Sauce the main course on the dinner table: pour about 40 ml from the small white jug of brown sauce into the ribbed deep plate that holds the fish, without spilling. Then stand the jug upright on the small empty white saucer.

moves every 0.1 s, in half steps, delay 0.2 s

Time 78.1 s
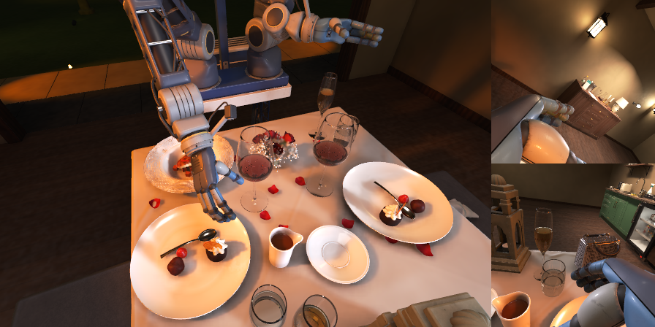C545 R497605324561579493487501401077t513494605i518584605m503584605r489585602e439523413 L566549399541495409409488460081t513510603i518411604m503411605r489410602e530491484

R551550463498464508500
R544542471499470506500
R534532479498478504500
R522518489498486504500
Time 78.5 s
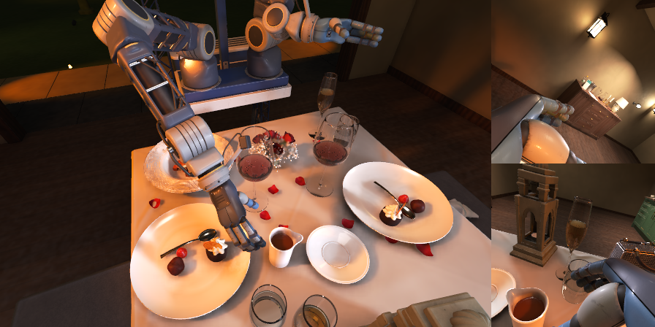C545 R507616317556582508512501401077t513494605i518584605m503584605r489585602e432548400 L566549399541495409409488460081t513510603i518411604m503411605r489410602e530491484

R508508497499494502500
hold
hold
hold
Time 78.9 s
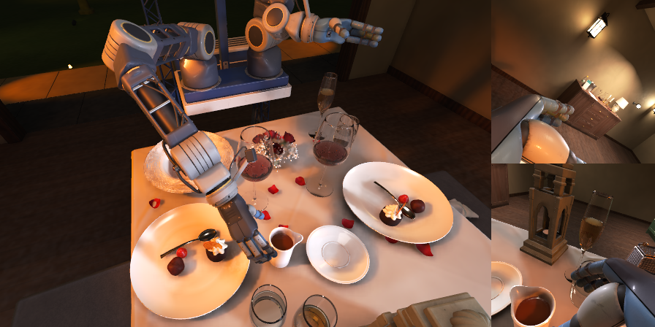C545 R510619315555583511519500402077t513494605i518584605m503584605r489585602e433555398 L566549399541495409409488460081t513510603i518411604m503411605r489410602e530491484

hold
R501496503
R503494504
hold
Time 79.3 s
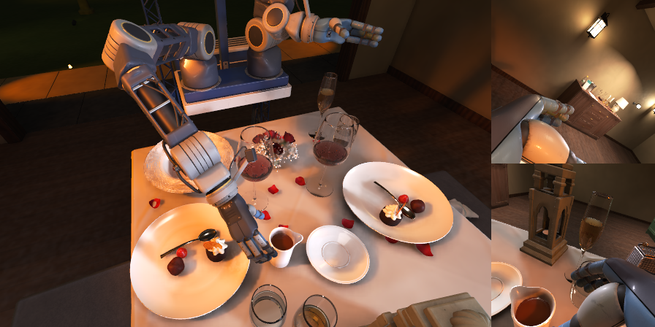C545 R510619315555583511519500402077t513494605i518584605m503584605r489585602e433555398 L566549399541495409409488460081t513510603i518411604m503411605r489410602e530491484

hold
R501500503
R504512505
R511526506499500497500
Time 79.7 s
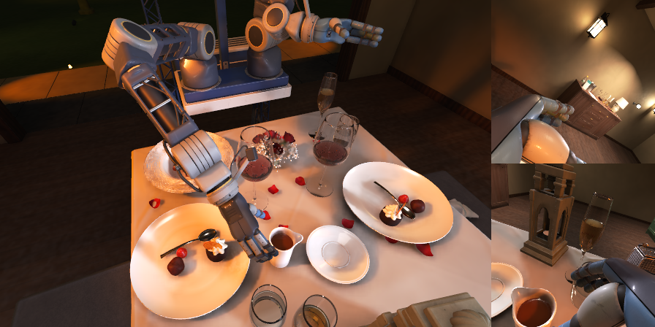C545 R510619315555583511519500402077t513494605i518584605m503584605r489585602e433554398 L566549399541495409409488460081t513510603i518411604m503411605r489410602e530491484

R517538507
R523546508501500498500
R526542507
R524534506
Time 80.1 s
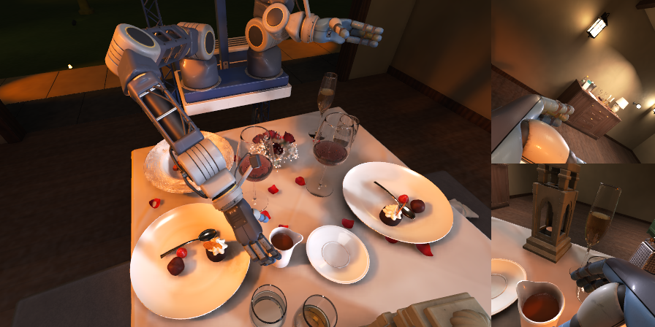C545 R514627316556582511519500402077t513494605i518584605m503584605r489585602e436558397 L566549399541495409409488460081t513510603i518411604m503411605r489410602e530491484

R521524507
R520520506
R518512505
R516508504
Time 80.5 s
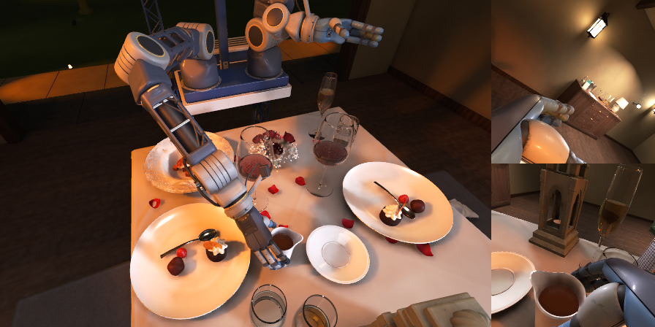C545 R519633317556582511519500402077t513494605i518584605m503584605r489585602e440561395 L566549399541495409409488460081t513510603i518411604m503411605r489410602e530491484

R508504502
hold
hold
R501496503
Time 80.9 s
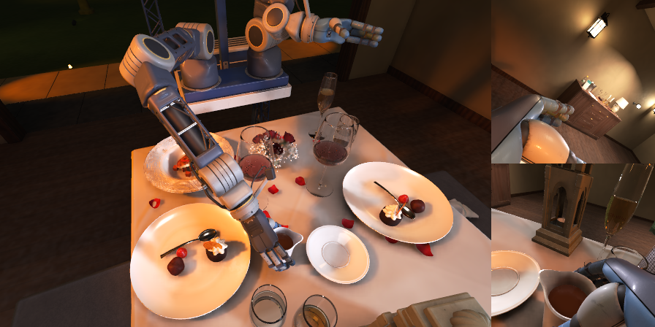C545 R521635317556582511519500402077t513494605i518584605m503584605r489585602e442562395 L566549399541495409409488460081t513510603i518411604m503411605r489410602e530491484

Rt500505500i500494500m500495500r500495500
hold
Ri500495500m500495500r500495500
Rt500504500i500495500m500495500r500495500
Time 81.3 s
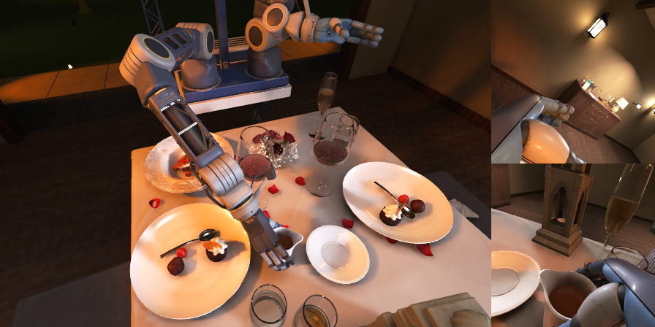C545 R521635317556582511519500402069t513498605i518579605m503580605r490581602e442562395 L566549399541495409409488460081t513510603i518411604m503411605r489410602e530491484

Rt500504500i500495500m500495500r500495500
Rt500504500i500495500m500495500r500495500
Rt500504500i500495500m500495500r500495500
Rt500504500i500495500m500495500r500495500
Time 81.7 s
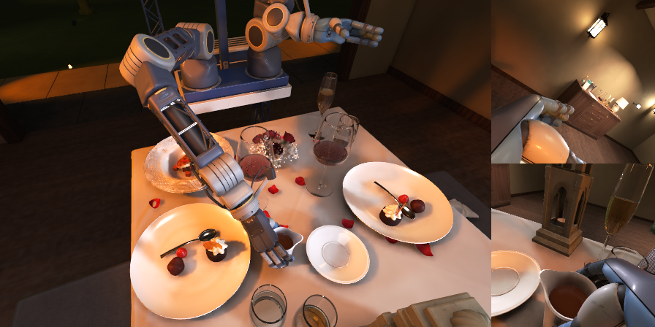C545 R521635317556582511519500402059t513503605i518573605m503575605r490575602e442562395 L566549399541495409409488460081t513510603i518411604m503411605r489410602e530491484

Rt500504500i500495500m500495500r500495500
Rt500504500i500499500m500499500r500495500
Rt500505500i500497500m500499500r500494500
Rt501516499i500491499m500495499r500496500
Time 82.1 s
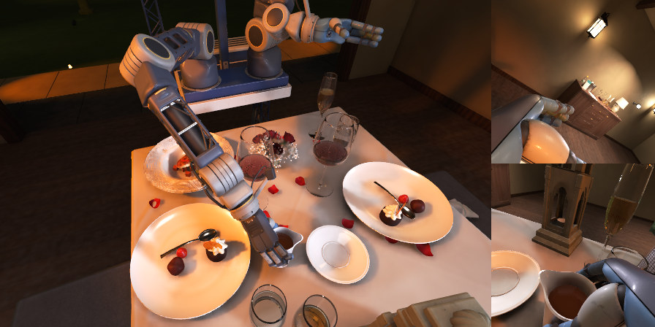C545 R521635317556582511519500402052t513505605i518569605m503571605r490569602e442562395 L566549399541495409409488460081t513510603i518411604m503411605r489410602e530491484

Rt501526496i500485498m500491498r500496500
Rt501529495i499484497m500491498r500496499
R499496502t501530494i499482497m500489498
R499484502r500495499
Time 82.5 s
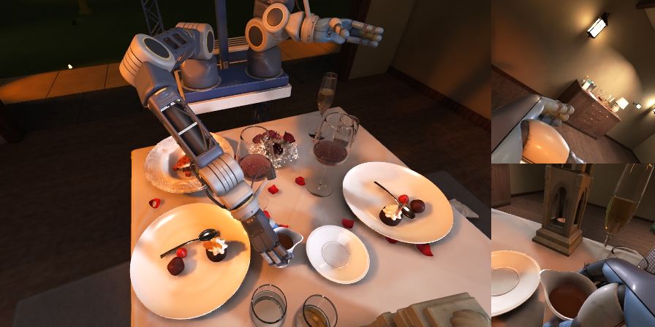C545 R521635317556582511519500402049t513508605i518568605m503570605r489567602e442562395 L566549399541495409409488460081t513510603i518411604m503411605r489410602e530491484

R496470503t502529494r501496500
R493456505
R486444509
R474428516
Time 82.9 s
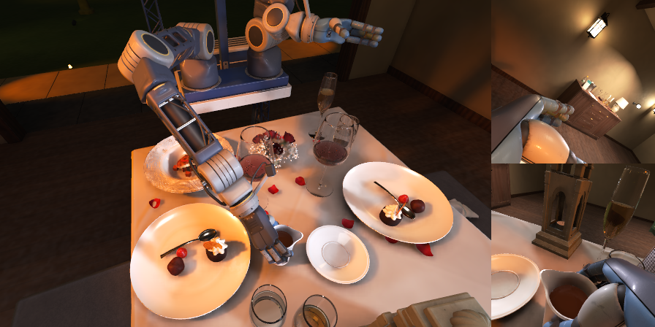C545 R520630318556582511519500402049t513508605i518568605m503570605r489567602e441558396 L566549399541495409409488460081t513510603i518411604m503411605r489410602e530491484

R460420524
R445422536501502498500
R433430546e432440543
R423444552500502500500e427442552
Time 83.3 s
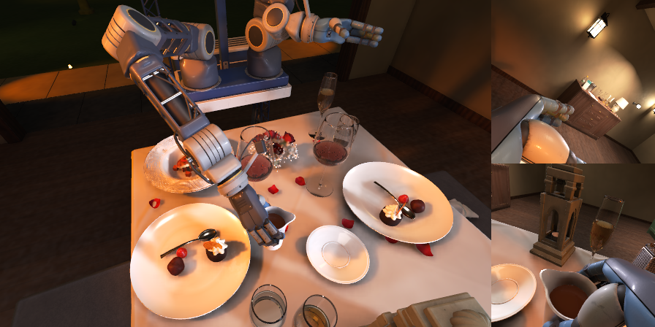C545 R512614323556582510518500402049t513508605i518568605m503570605r489567602e433545402 L566549399541495409409488460081t513510603i518411604m503411605r489410602e530491484

R417456558500504500500e429446558
R415470564500506500500e433450562
R415482566500506500500e435458563
R416494569500506500500t500529494r500495499
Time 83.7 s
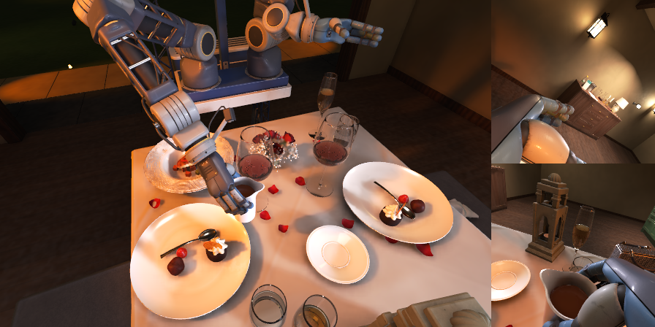C545 R495605335557582508515500401049t513508605i518568605m503570605r489567602e418532414 L566549399541495409409488460081t513510603i518411604m503411605r489410602e530491485

R419502573500504500500
R422510576500504500500
R423512577500506500500
R427514579500506500500
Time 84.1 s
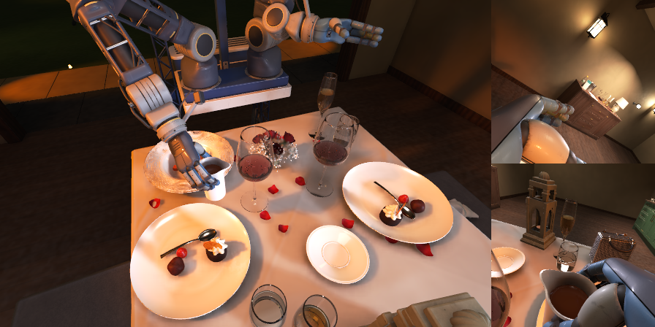C545 R477606350557582505510499401049t513508604i517568605m503570605r489567602e406525429 L566549399541495409409488460081t513510603i518411604m503411605r489410602e530491484

R429516583502508501500
R431520584502508501500
R434522583501508498500
R438526578501508498500
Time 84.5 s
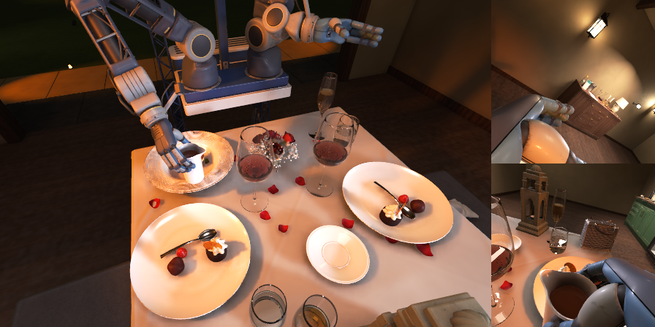C545 R461610367557582502504500400049t513508604i517568605m503570605r489567602e398520443 L566549399541495409409488460081t513510603i518411604m503411605r489410602e530491484

R446528569500508500500
R459526553
R472518537502504501500e492500519
R485508519
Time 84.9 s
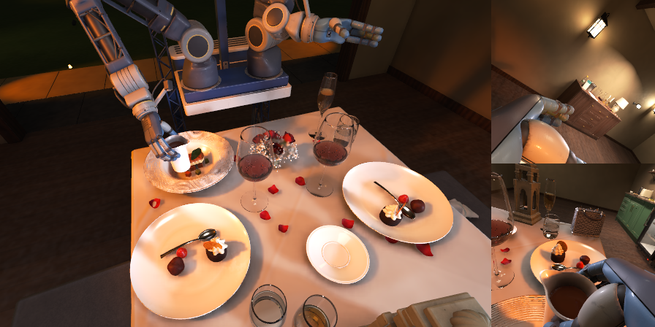C545 R450616382558582499499499400049t513507604i517568605m503570605r489567602e391520455 L566549399541495409409488460081t513510603i518411604m503411605r489410602e530491484

R496500507
hold
hold
hold
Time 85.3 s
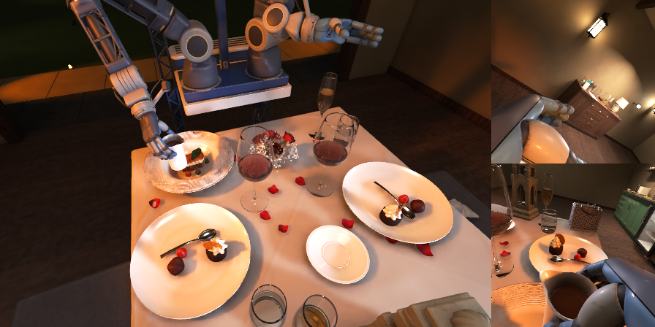C545 R448618384558582499498500400049t513507604i517568605m503570605r489566602e391520456 L566549399541495409409488460081t513510603i518411604m503411605r489410602e530491484

hold
hold
hold
hold
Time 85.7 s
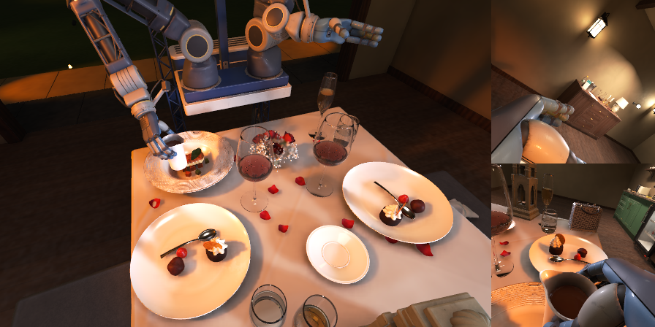C545 R448618384557582499498500400049t513507604i517568605m503570605r489566602e391520456 L566549399541495409409488460081t513510603i518411604m503411605r489410602e530491484

R499500502499500511500
R499502502500500521500
R499498502502500526500
R496494503501500528500
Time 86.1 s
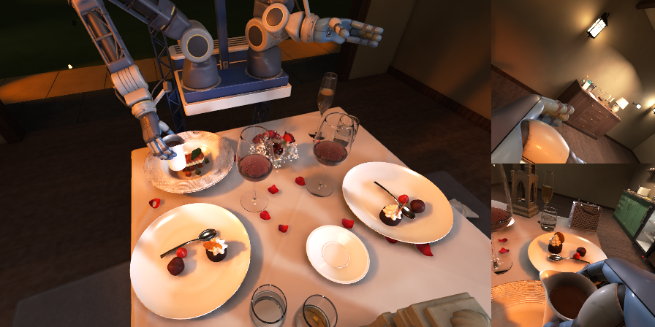C545 R448618384551586499498500400049t513507604i517568605m503570605r489566602e398514452 L566549399541495409409488460081t513510603i518411604m503411605r489410602e530491484

R499492502502500530500
R499494502502500530500t499530494r501496499
R501494503502500530500
R502496501504500531500
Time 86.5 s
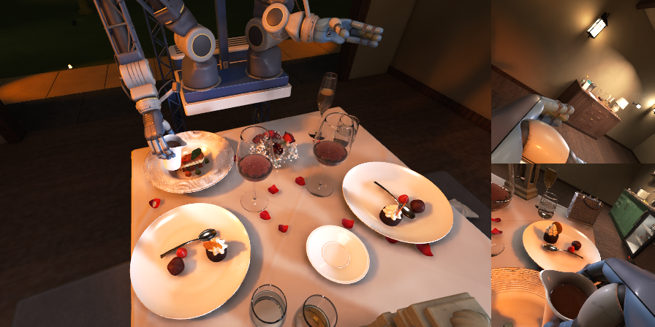C545 R447618384532595501498502400049t513507604i517568605m503570605r489567602e418503447 L566549399541495409409488460081t513510603i518411604m503411605r489410602e530491484

R502496501503500533500
R502498501503500533500
R502498501501500528500
R504498502501500523500
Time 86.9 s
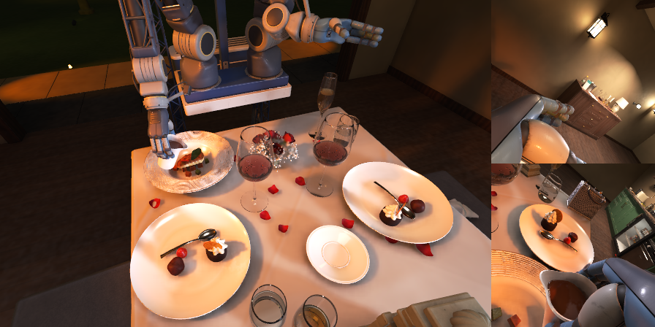C545 R446619384509600503497503400049t512508604i518568605m503570605r489567602e439498444 L566549399541495409409488460081t513510603i518411604m503411605r489410602e530491484

R504500502502500522500
R504500502501500519500t501529494m501490498
R502502501501500516500
R501502503501500516500
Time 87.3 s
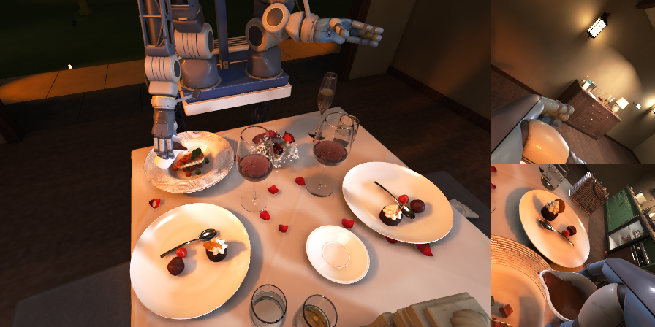C545 R446619384493600504496504400049t512508604i518568605m503570605r489567602e452498442 L566549399541495409409488460081t513510603i518411604m503411605r489410602e530491484

R502500501501500516500
R502500501502500514500
R502500501502500513500
R501500503502500513500t502529494r501496500
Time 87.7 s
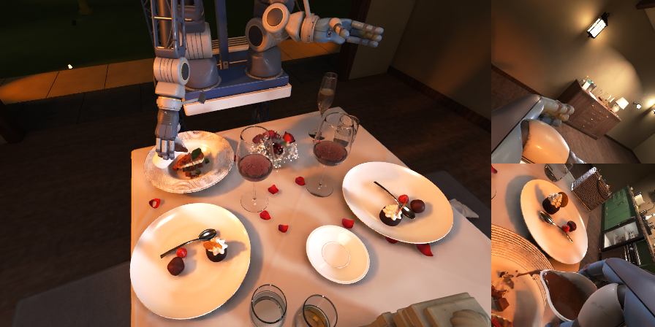C545 R446620384482598505496504400049t512508604i518568605m503570605r489567602e461498440 L566549399541495409409488460081t513510603i518411604m503411605r489410602e530491484

R504500502501500512500
R502502501501500512500
R501502503501500512500
R501500503500500509500
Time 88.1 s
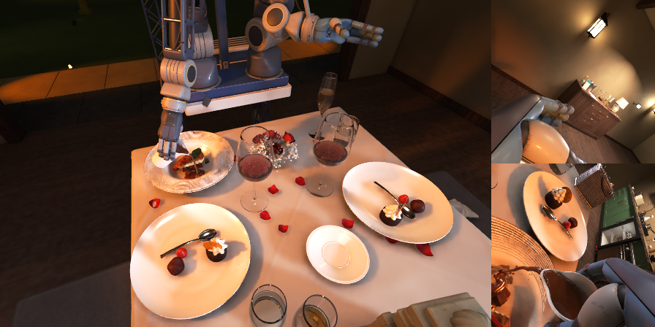C545 R447621384474596506495505400049t513508604i518568605m504570605r490567602e468500440 L566549399541495409409488460081t513510603i518411604m503411605r489410602e530491484

R502500501500500509500
R502500501500500509500
R502500501501500507500
R499500502501500507500
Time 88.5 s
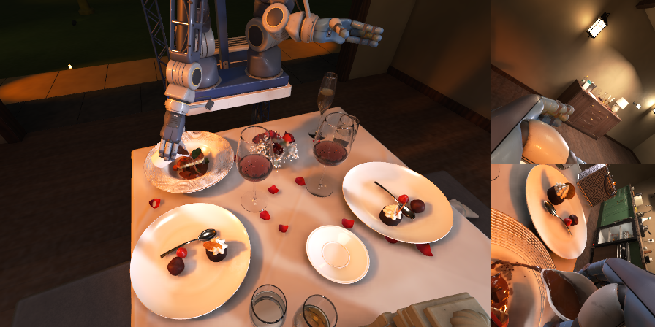C545 R447621384467594506495505400049t513508604i518568605m504570605r490567602e474501439 L566549399541495409409488460081t513510603i518411604m503411605r489410602e530491484

hold
R502498501500500504500
R502500501500500504500
R502500501500500504500
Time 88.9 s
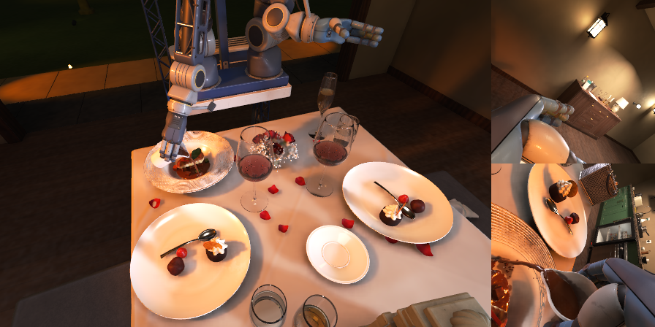C545 R447622384464593507495505400049t513508604i518568605m504570605r490567602e477503439 L566549399541495409409488460081t513510603i518411604m503411605r489410602e530491484

R499498502500500504500
hold
R501498503501500503500
R501498503501500503500
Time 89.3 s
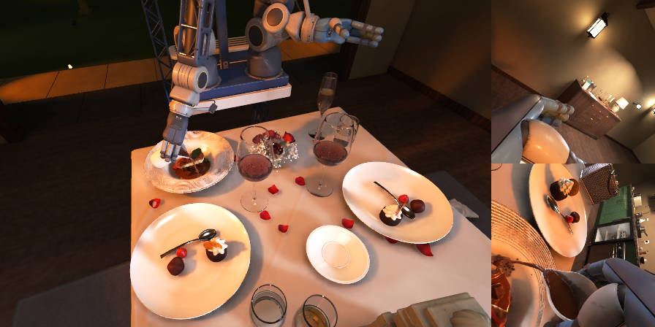C545 R447622384461592507495505400049t513508604i518568605m504570605r490567602e480503438 L566549399541495409409488460081t513510603i518411604m503411605r489410602e530491484

hold
R499498502499500502500
hold
R499498502500500500500
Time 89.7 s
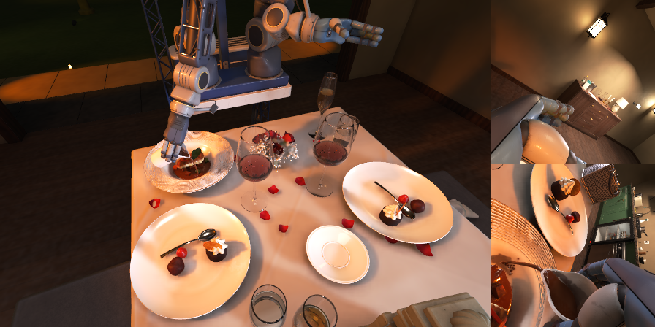C545 R447622384460591507495505400049t513508604i518568605m504570605r490567602e481504439 L566549399541495409409488460081t513510603i518411604m503411605r489410602e530491484

R496494503499500488500
R495488502498500474500
R492484503497500467500
R492484503497500467500
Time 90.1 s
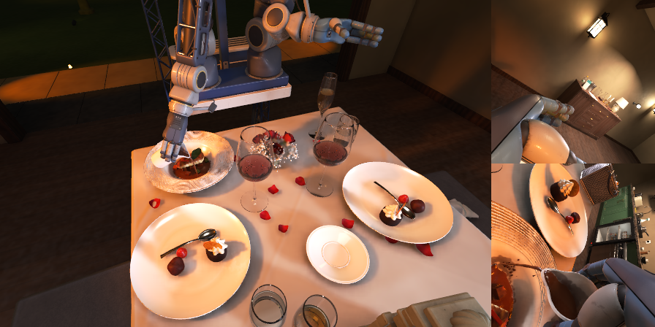C545 R447621384469595507495505400049t513508604i518568605m504570605r490567602e472501439 L566549399541495409409488460081t513510603i518411604m503411605r489410602e530491484

R495486502496500469500
R495488502496500469500
R495490502497500467500
R495492502497500467500
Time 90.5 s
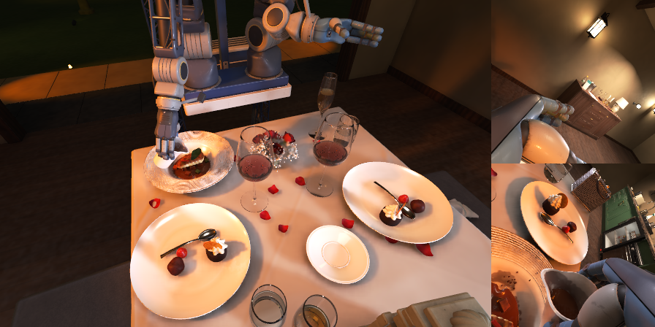C545 R446619384492600504496504400049t513508604i518568605m504570605r490567602e452498442 L566549399541495409409488460081t513510603i518411604m503411605r489410602e530491484

R495492502497500467500
R496494503497500467500
R496496503497500467500
R496498503496500469500
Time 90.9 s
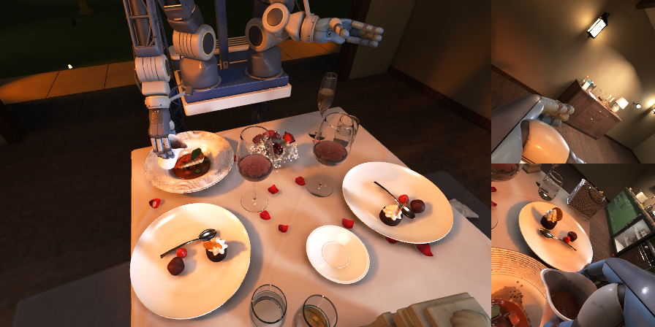C545 R447618384517599502497503400049t513508604i518568605m504570605r490567602e433499445 L566549399541495409409488460081t513510603i518411604m503411605r489410602e530491484

R497498501496500469500
R499500502497500467500
R501502503497500467500
R501502503498500470500
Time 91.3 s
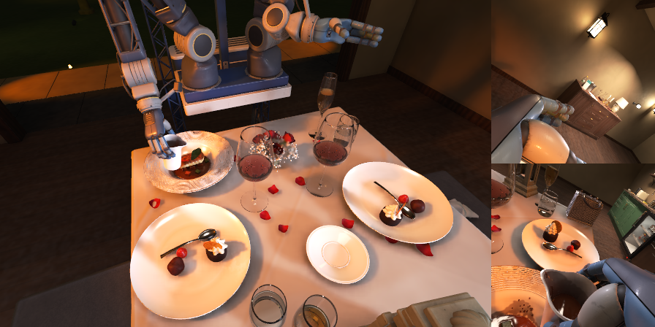C545 R447618384540592500498501400049t513508604i518568605m504570605r490567602e411506449 L566549399541495409409488460081t513510603i518411604m503411605r489410602e530491484

R502500501497500476500
R500498500498500483500
hold
R499498502500500496500
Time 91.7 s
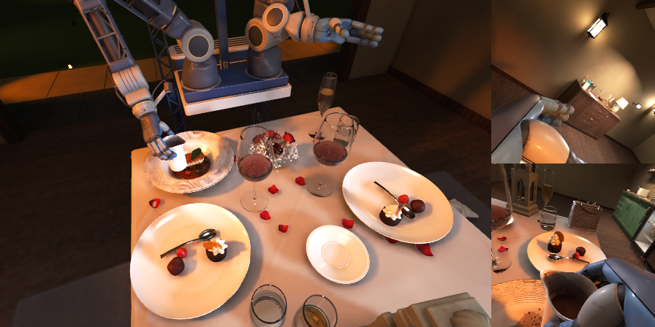C545 R448618384556583498498500400049t513508604i518568605m504570605r490567602e394517453 L566549399541495409409488460081t513510603i518411604m503411605r489410602e530491484

R501498503
hold
hold
hold
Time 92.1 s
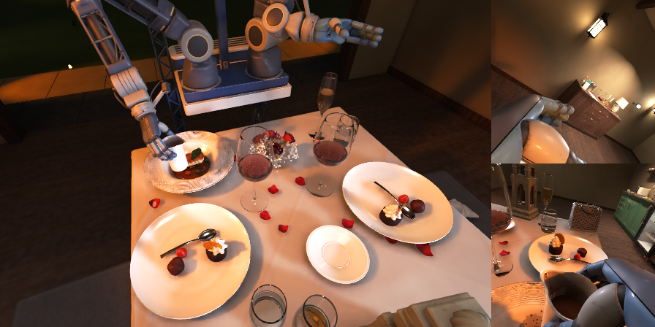C545 R448619384557582498498500400049t513508604i518568605m504570605r490567602e392519454 L566549399541495409409488460081t513510603i518411604m503411605r489410602e530491484

hold
hold
R506486492500494500500
R514472478500488500500
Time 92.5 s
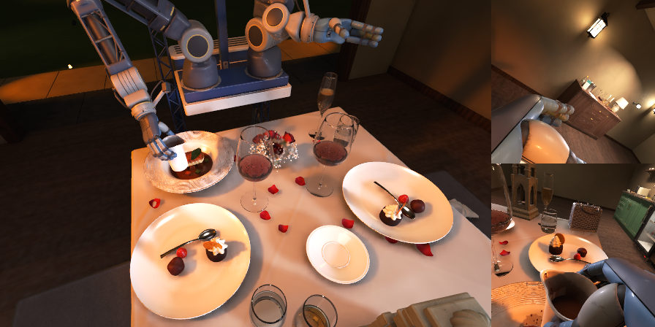C545 R448619384557582498498500400049t513508604i518568605m504570605r490567602e392519454 L566549399541495409409488460081t513510603i518411604m503411605r489410602e530491484

R523462460499482502500
R534458443499478502500
R547458432500480500500
R559464427498482499500
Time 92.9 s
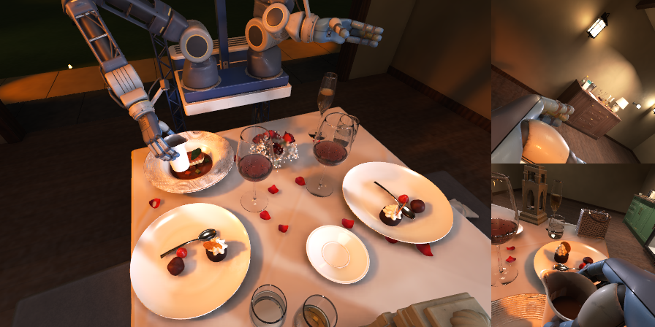C545 R453612375557582506510500401049t513508604i518568605m504570605r490567602e384529454 L566549399541495409409488460081t513510603i518411604m503411605r489410602e530491484

R567472424498484499500
R569478425500488500500
R571482429500492500500
R575484431498494499500
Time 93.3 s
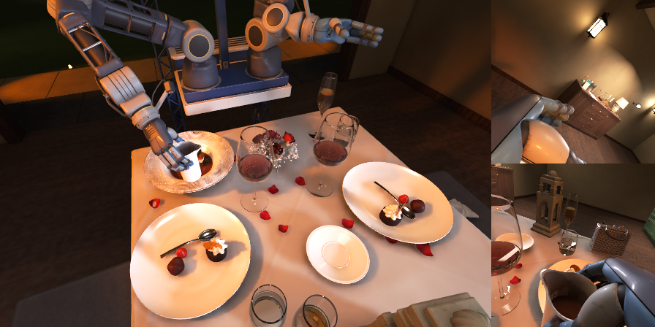C545 R466606359556582513522500402049t513507604i518568605m504570605r490567602e386540438 L566549399541495409409488460081t513510603i518411604m503411605r489410602e530491484

R577484432498496499500
R577484434
R580484438499502502500e571500438
R581484441499504502500e578496442
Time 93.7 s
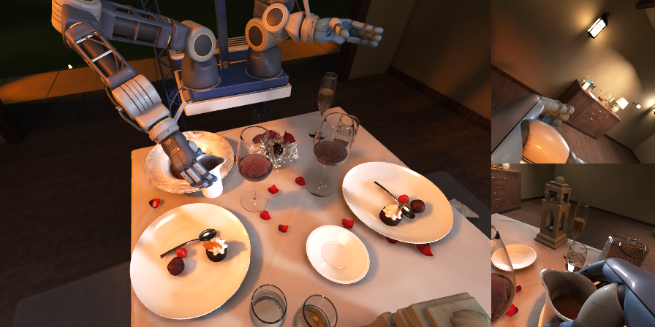C545 R483604344556582515526500403049t513508604i518568605m504570605r490567602e399542421 L566549399541495409409488460081t513510603i518411604m503411605r489410602e530491484

R583486444500506500500e586490448
R586486448498510499500e592486454
R587488451497512501500
R589492452497514501500
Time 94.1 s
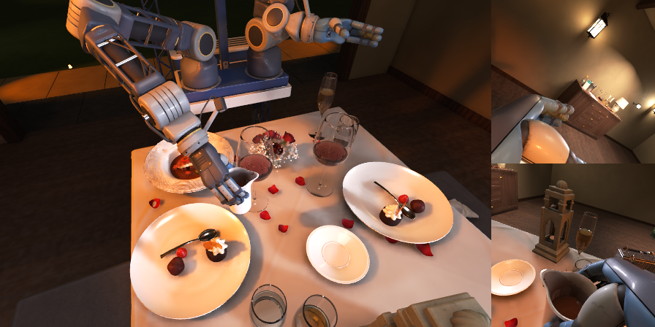C545 R501601331556582512521500402049t513508604i518568605m504570605r490567602e417541410 L566549399541495409409488460081t513510603i518411604m503411605r489410602e530491484

R591496455500518500500
R593500461500520500500
R595506466498522499500
R595514473500524500500
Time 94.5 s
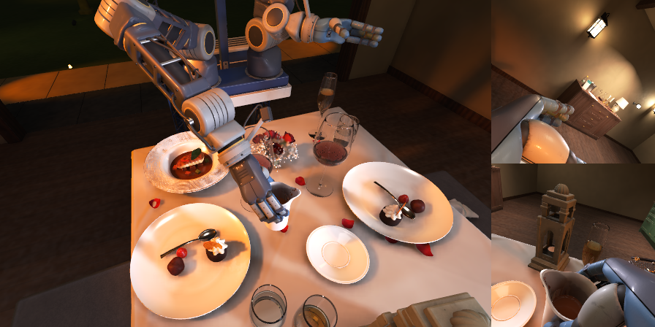C545 R521601321557582506510500400049t513508604i518568605m504570605r490567602e441538403 L566549399541495409409488460081t513510603i518411604m503411605r489410602e530491484

R595522482499528502500e645494508
R592534492499532502500e653500519
R585546506498532499500
R573558516498532499500
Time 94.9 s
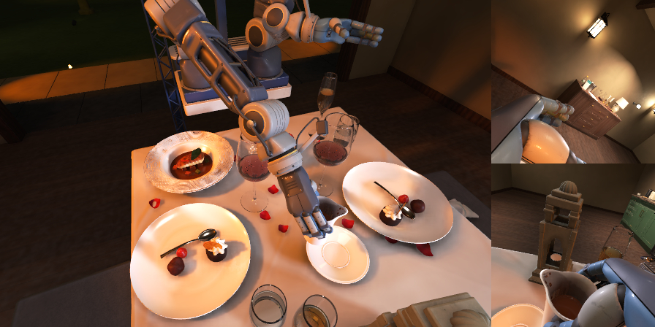C545 R542607316557582495490501401049t513508604i518568605m504570605r490567602e471537404 L566549399541495409409488460081t513510603i518411604m503411605r489410602e530491484

R553568519499526502500
R534572518499520502500
R517560511
R510540507498506499500
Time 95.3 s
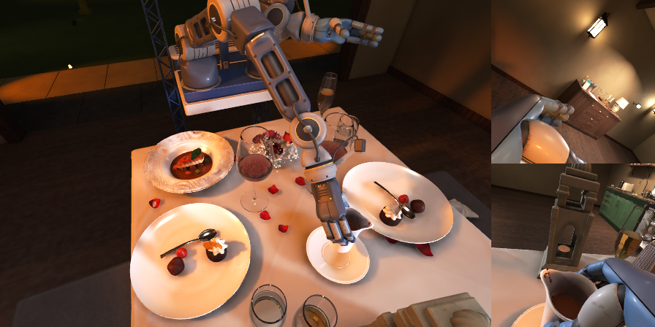C545 R555622319555582484472500404049t513508604i518568605m504570605r490567602e499543412 L566549399541495409409488460081t513510603i518411604m503411605r489410602e530491484

R498520504
R498506504
R496498500501500503500
R499498502t502530494r500495499
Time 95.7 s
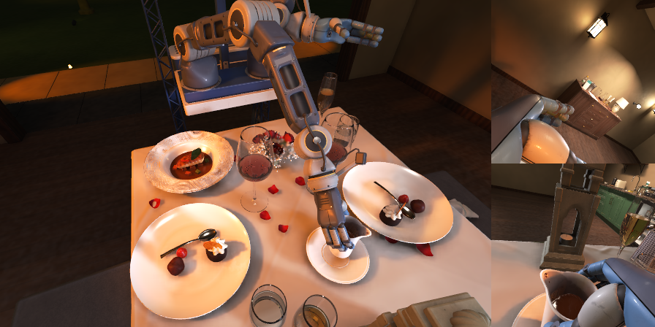C545 R556627320555582482469500405049t513508604i518568605m504570605r490567602e505547415 L566549399541495409409488460081t513510603i518411604m503411605r489410602e530491484

hold
hold
hold
R496498503
